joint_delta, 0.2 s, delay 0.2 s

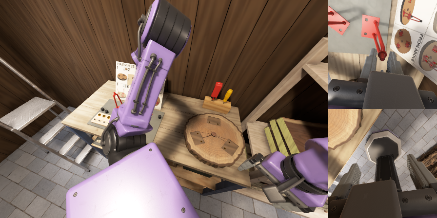R joints 139 27 65 119 104 87 -129, 357 -43 277, 0 0 -100, 0 -100 0, 94. L joints 145 6 -66 109 54 -64 56, 285 594 214, 0 1 -100, 83 56 0, 24. Torso joints 791. Base. Head 58 49. Camera 92 67 664, 35 56 -75, 85 -53 0

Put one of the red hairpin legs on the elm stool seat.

R500500500499500500500500 L500501500500500501499476 B500500500
